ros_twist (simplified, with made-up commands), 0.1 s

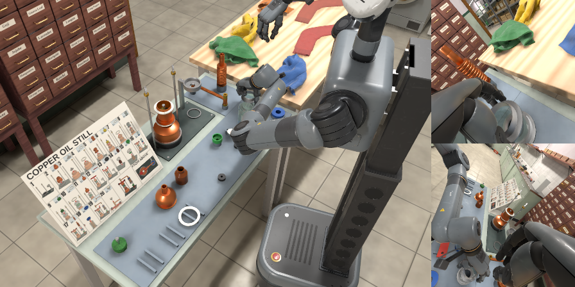R 365 -297 1119, 0 0 -100, 67 74 0, 9, tips 17 34 123, 25 60 124, 6 59 125, -13 40 67. L 413 -251 840, 0 0 -100, -80 60 0, 81, tips 17 2 124, 28 -94 125, 6 -96 125, -13 -40 66. Base. Camera 141 992 1956, 22 -63 -74, -95 -32 0

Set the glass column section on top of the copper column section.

right_twist: {linear: {x: 0.000, y: 0.000, z: 0.000}, angular: {x: 0.00, y: 0.00, z: 0.00}}
right_gripper: {position: 0.009}
right_thumb: {thumb_x: 0.000, thumb_y: 0.000, thumb_z: 0.000}
right_index: {index_x: 0.000, index_y: 0.000, index_z: 0.000}
right_middle: {middle_x: 0.000, middle_y: 0.000, middle_z: 0.000}
right_ring: {ring_x: 0.000, ring_y: 0.000, ring_z: 0.000}
left_twist: {linear: {x: 0.000, y: 0.000, z: 0.000}, angular: {x: 0.00, y: 0.00, z: 0.00}}
left_gripper: {position: 0.073}
left_thumb: {thumb_x: 0.000, thumb_y: 0.000, thumb_z: 0.000}
left_index: {index_x: 0.000, index_y: 0.000, index_z: 0.000}
left_middle: {middle_x: 0.000, middle_y: 0.010, middle_z: 0.000}
left_ring: {ring_x: 0.000, ring_y: 0.000, ring_z: 0.000}
cmd_vel: {linear: {x: 0.000, y: 0.000}, angular: {z: 0.00}}
